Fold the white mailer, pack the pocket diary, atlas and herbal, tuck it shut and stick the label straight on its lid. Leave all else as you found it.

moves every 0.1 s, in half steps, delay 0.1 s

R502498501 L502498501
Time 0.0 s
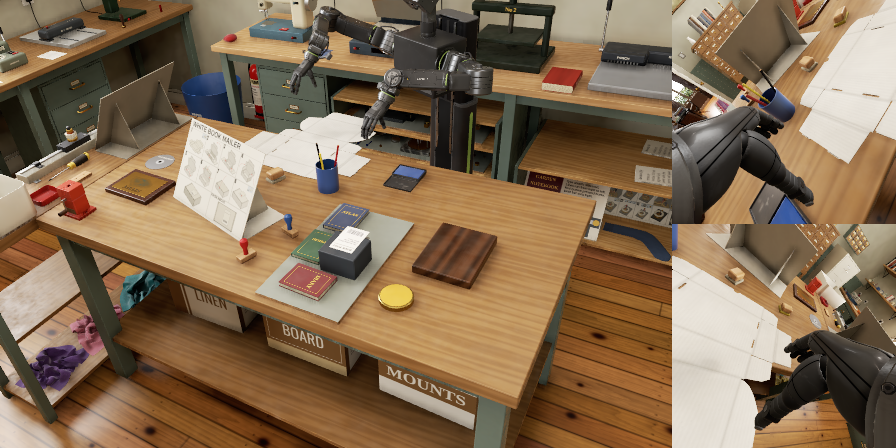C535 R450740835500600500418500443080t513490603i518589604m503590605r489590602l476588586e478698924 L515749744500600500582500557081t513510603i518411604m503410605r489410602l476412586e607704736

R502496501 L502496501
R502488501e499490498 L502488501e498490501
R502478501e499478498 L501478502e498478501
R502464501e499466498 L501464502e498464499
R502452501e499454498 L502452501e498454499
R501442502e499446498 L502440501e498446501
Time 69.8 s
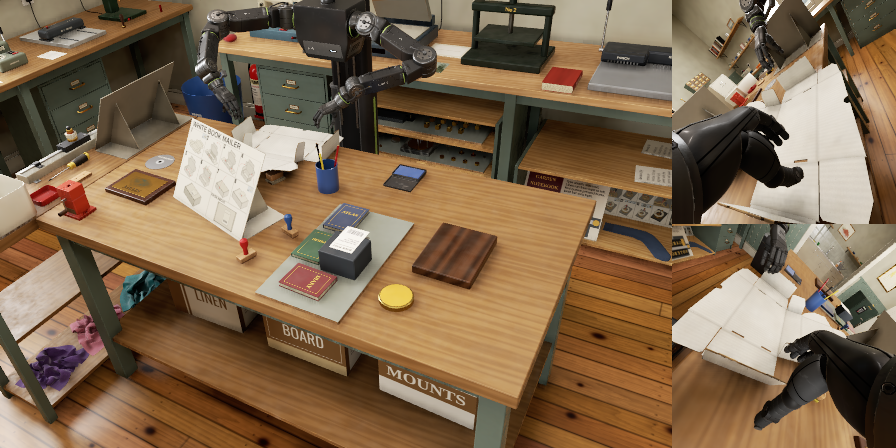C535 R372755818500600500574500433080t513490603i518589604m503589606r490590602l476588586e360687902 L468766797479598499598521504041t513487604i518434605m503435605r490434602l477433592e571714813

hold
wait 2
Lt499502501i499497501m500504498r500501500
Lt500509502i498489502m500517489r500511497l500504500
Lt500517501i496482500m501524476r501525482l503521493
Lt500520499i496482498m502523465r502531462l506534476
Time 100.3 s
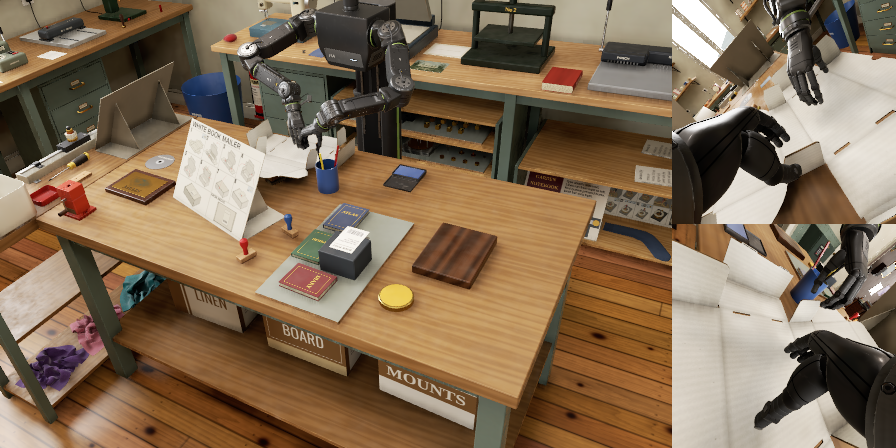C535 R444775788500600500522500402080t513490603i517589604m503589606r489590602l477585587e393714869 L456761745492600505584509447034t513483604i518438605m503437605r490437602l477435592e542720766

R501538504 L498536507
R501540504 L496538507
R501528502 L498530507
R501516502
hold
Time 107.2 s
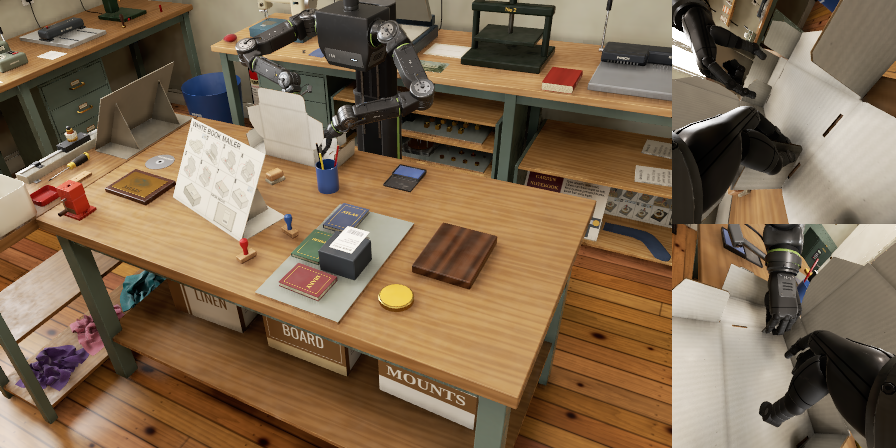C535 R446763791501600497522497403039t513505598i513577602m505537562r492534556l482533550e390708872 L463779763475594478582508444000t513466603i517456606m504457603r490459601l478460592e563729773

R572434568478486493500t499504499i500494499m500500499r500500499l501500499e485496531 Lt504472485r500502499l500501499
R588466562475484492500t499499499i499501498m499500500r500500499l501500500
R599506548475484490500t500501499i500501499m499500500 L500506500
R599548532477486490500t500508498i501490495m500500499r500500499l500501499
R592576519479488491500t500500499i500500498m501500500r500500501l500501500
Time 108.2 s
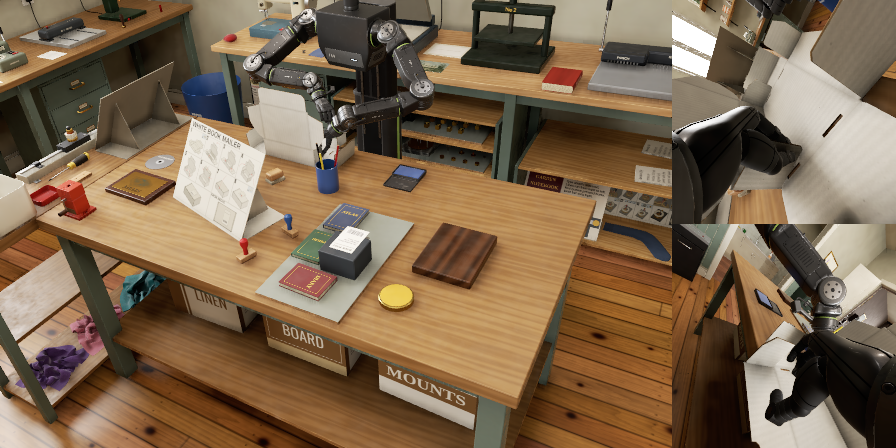C535 R477773803512595471536469412028t513512591i513567591m505537562r492534556l482533550e400733876 L463779763476594478582508444000t513466603i517456606m504458603r489459601l478460591e562729773

hold
R509518502498498499500
hold
hold
Lm500505498r501501500
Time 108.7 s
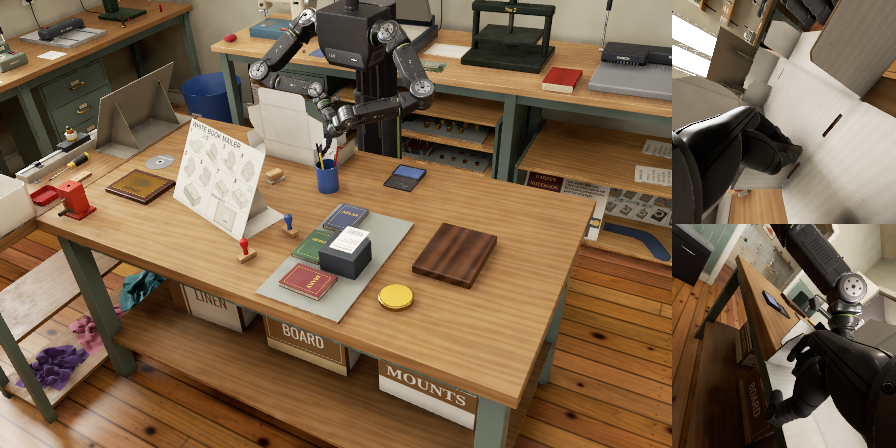C535 R480779803514594469537466414028t513511590i513567591m505537562r492534556l482533550e402737877 L463779763475594478582508444000t513467604i518457606m504458603r489459601l478460591e562729773

hold
hold
hold
R498498499
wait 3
R499500502
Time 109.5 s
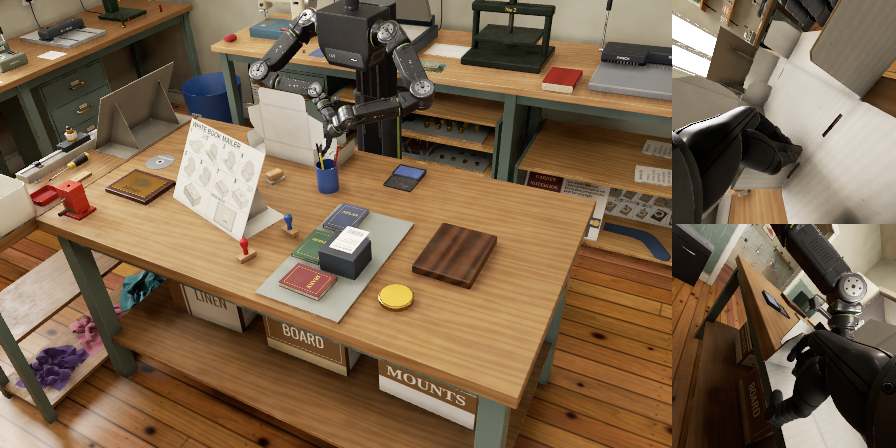C535 R480779802514594469537466414028t513511590i513567591m505537562r492534556l482533550e402737876 L463779763475594478582508444000t513467604i518457606m503458604r490459601l478460591e562729773

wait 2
R499516496
R498532492500502500500
R495538487
R489532482
R486520479
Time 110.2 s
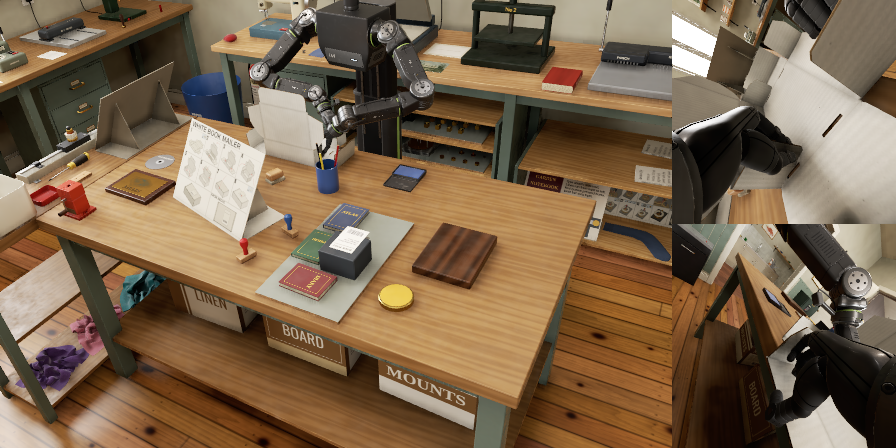C535 R480784801513594469536466413028t513511590i513567591m505537562r492534556l482533550e403739877 L463779763475594478582508444000t513467604i518457606m503458604r490459601l478460591e562729773

R484510477
R487502483
hold
R494490493498500501500
R497480495496500499500
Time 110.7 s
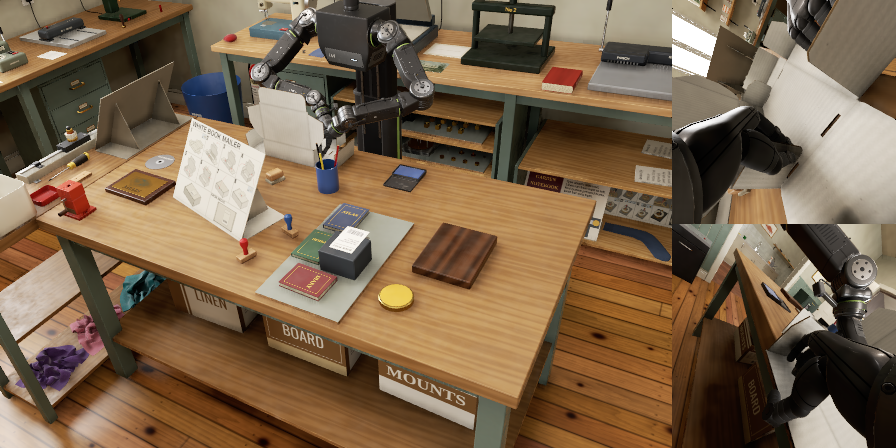C535 R477785798514594469536466413030t516510591i513567591m505537562r492534556l482533550e403739876 L462780762476594478582508444000t512467604i518457606m503458604r490459602l478460591e562729773

R497470497493500498500t496502500e491486498
R497466497493500498500t495503499
R495464495493500498500t494503499
R492464492491500498500t494504499
R490460486491500496500t493504498
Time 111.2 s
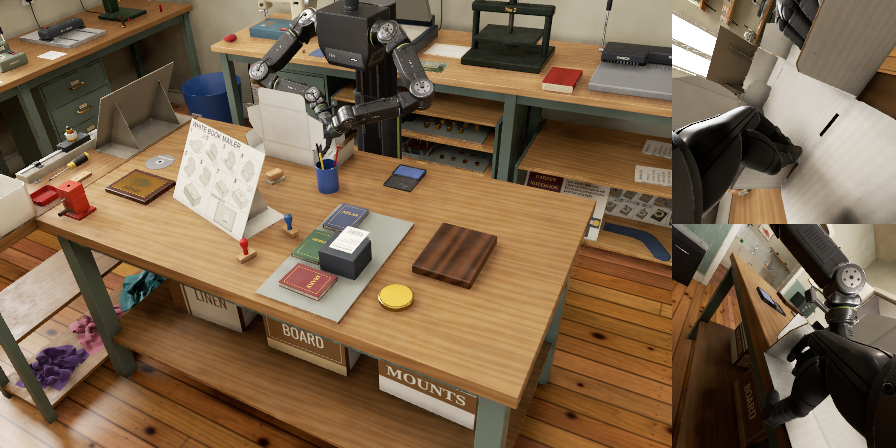C535 R477780797515593466535463414030t516509591i513567591m505537562r492534556l482533550e402737876 L462779762475594478582508444000t512467604i518457606m503458604r490459602l477460591e562729773

R487458483489498497500 Li497526485l502501500
R484458477486498495500t492505498
R480458472484496494500
R477462469481492492500t491506497
R474466465477488492500t491506497
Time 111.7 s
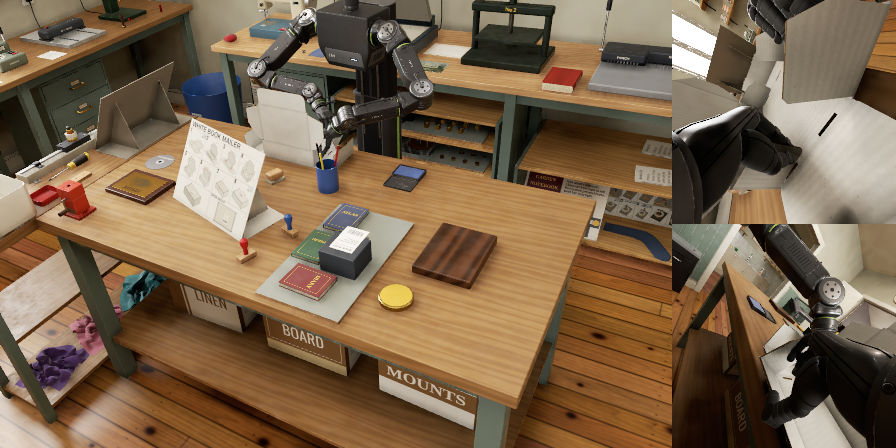C535 R475772794518589459535455418030t515509591i513567591m505537563r492534556l482533550e400735878 L462780762476594478582508444000t511467604i517457606m503458604r490459602l478460591e562729773

R471472462475486490500t491506497
R470482458472486489500
R468490459474486488500
R472492464476488488500t497500499
R479494475t498499500 Lt506472486i497526484l500501499
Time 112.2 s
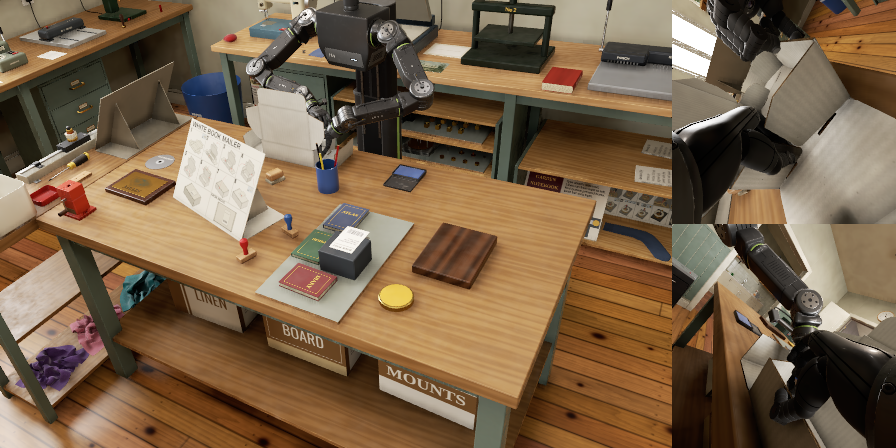C535 R470767787528581448538441429024t509515589i513568591m505537563r492534556l482533550e399736881 L462780762476594478582508444000t512468604i517457606m503458604r490459602l479460591e562729773

Rt499498500
Rt500497501
Rt500497501
R498500499498498501500t501497500 Lm501504498l499500500
Rt501498500
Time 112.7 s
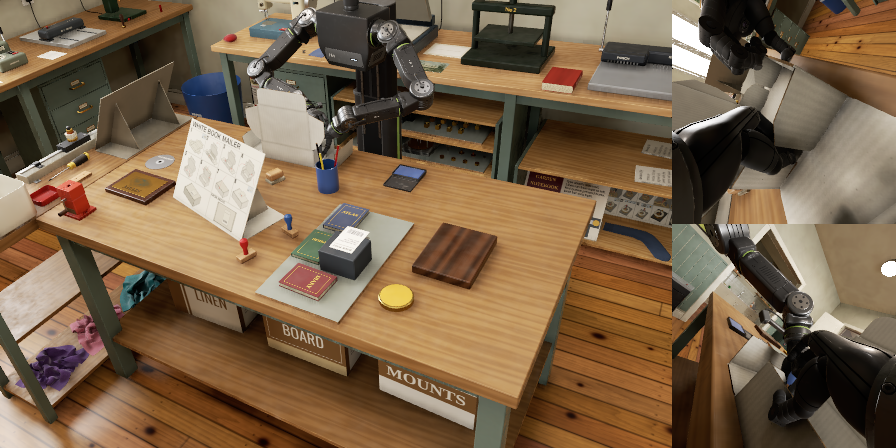C535 R468767784531577444537436433027t510512590i513568591m505537563r492534556l482533550e400737881 L462780762476594478582508444000t512468604i518458605m503458604r490459601l478460591e562729773

hold
Rt500499500
hold
L502502506500500500500
Rt499500500 L502502506495498503500
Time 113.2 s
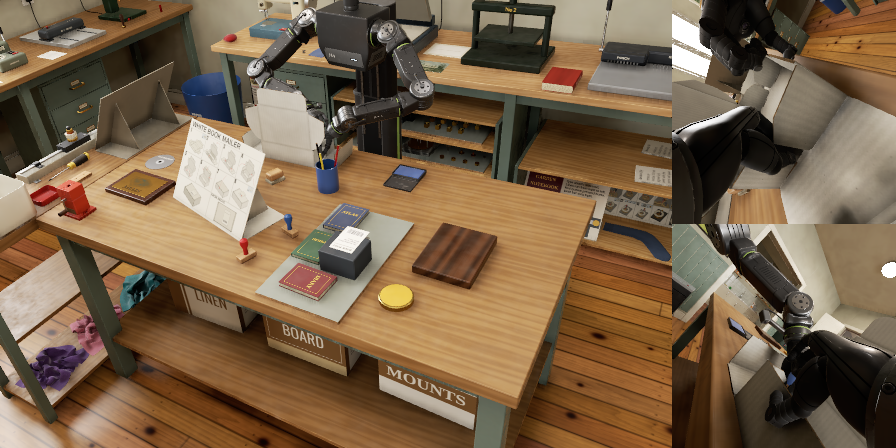C535 R468767784532577444538436433029t513510591i513568591m505537563r492534556l482533550e399737881 L462780762476594478582508444000t512468604i518458605m504458604r490459601l477460591e562729773

L502504508486498508500t506471486l501501500
L502506508475496515500
L503506510466494519500
Rt499501500 L504506509460494523500
R500500500 L503506510460494523500
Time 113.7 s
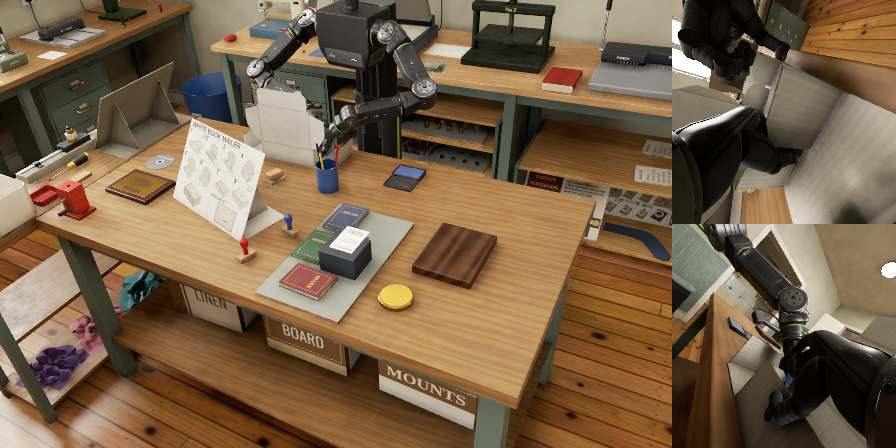C535 R468767784532577444538436433029t513510591i513568591m505537563r492534556l482533550e399737882 L463780762469588464583507445000t512468604i518458605m504458604r490459602l477460592e567730775

L503506510466496521500t506471485i497525485l502502499
Rt498501499 L502506508473498515500
L502506506484498510500
L501504504
Rt497501499
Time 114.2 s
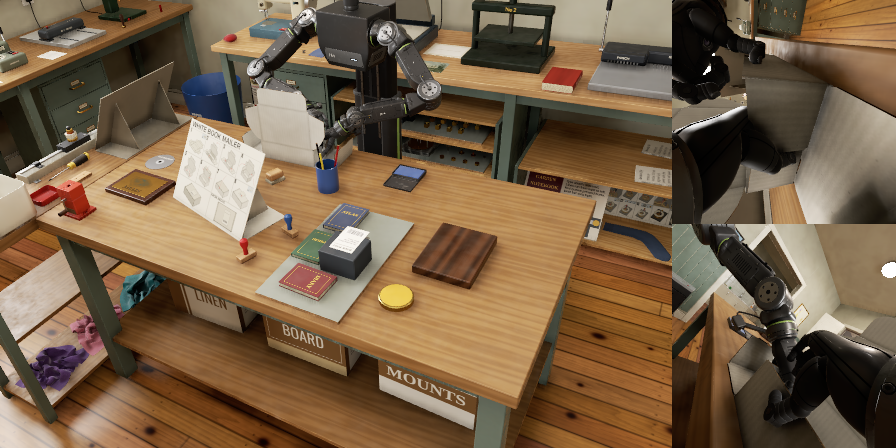C535 R468767784532577444538436433029t514511591i513568591m505537563r492534556l482533550e400737882 L463780763460576448584507446000t512468604i518459605m504458604r490458602l477459592e571733779

hold
L501504504498500501500r500502499l503503498
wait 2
R504494507 Ll502502499
R506488517 L502504501
R493472529t497501500
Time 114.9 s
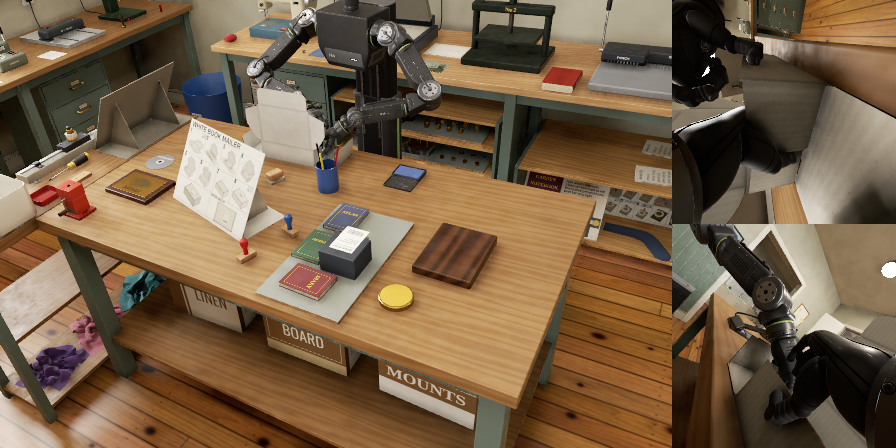C535 R469767784532577444538436433028t513511590i513568591m505537563r492534556l482533550e399737882 L462780763460575447584506446000t513468604i518459605m504458604r490459602l478459591e571733779

R475454540 L502504501
R446440545t501499500
R421436547
R398444543
R382458539t502500500
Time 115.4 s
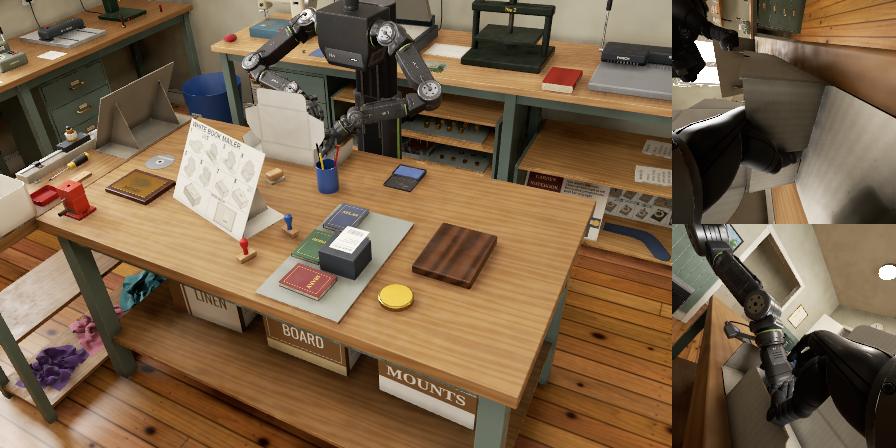C535 R460758792531577444538436433028t512511590i513568591m505537563r492534556l482533550e391726891 L463780763460575447584506446000t513468604i518459605m504458604r490459602l478459591e571733779

R373468535t501500500
R372476531
R387478527
R410484521
R442488515
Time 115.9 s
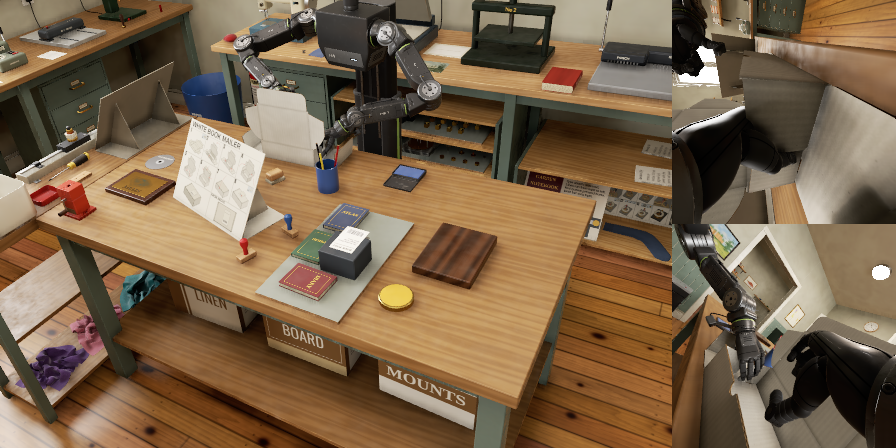C535 R437752798532577444538436434028t513511590i513568591m505537563r492534556l482533550e385712904 L462780763460575447584506446000t513468604i518459605m504458604r490459602l478459591e571733779

hold
hold
hold
hold
hold
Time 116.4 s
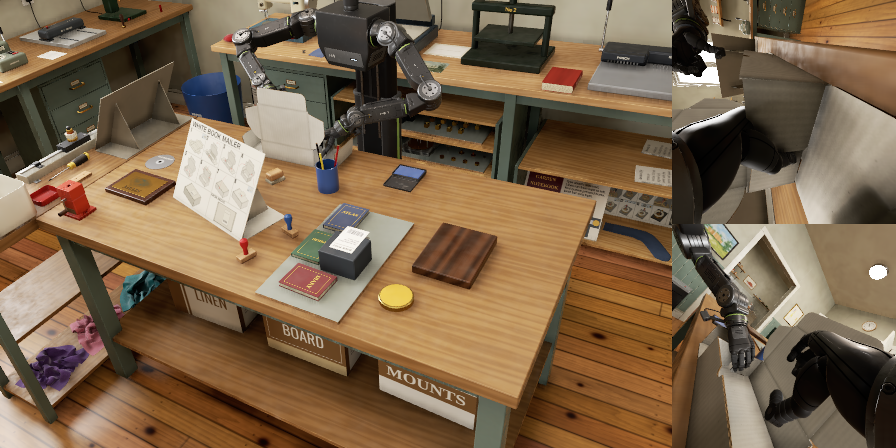C535 R431751800532577444538436433028t513511590i513568591m505537563r492534556l482533550e384710905 L462780763460575447584506446000t513468604i518459605m504458604r490458602l478459591e571733779

hold
R502500501
R504500501
hold
Lt506471485i497524486m499505497
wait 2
Rt500499501i500501502 Lm501504498
Rt501496507i500506508m500501510r500499504l500499501
Rt502490512i502513513m499508527r499501521l502496510
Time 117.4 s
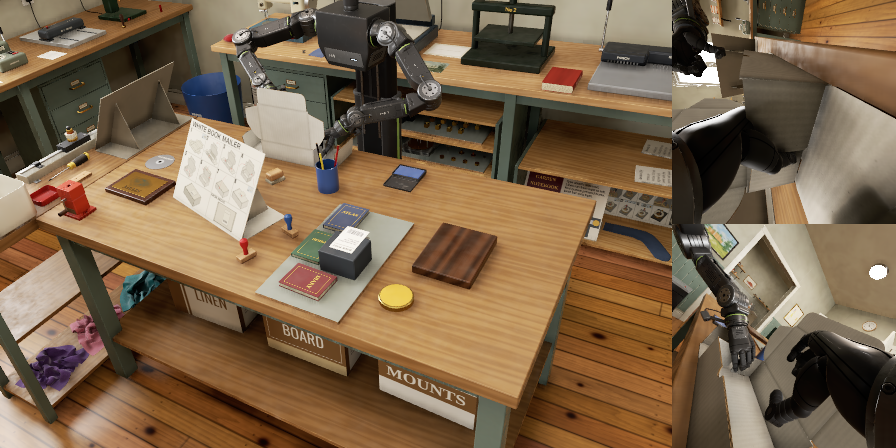C535 R432751800532577444538436433029t513511591i513568593m505537563r492534556l482533550e384710905 L462780763460575447584506446000t513468604i518459605m503458604r490458602l478459591e571733779

Rt499483511i503517510m498532539r497523542l499507531
Rt500483506i504512505m499550532r498549541l495535539
Rt499489502m499545516r499550525l492553526
Ri502503500m500522502r500531507l493546506
Rt499498500m500509499r500514499l498525495 Li497523486m500505497r500503499l501502499
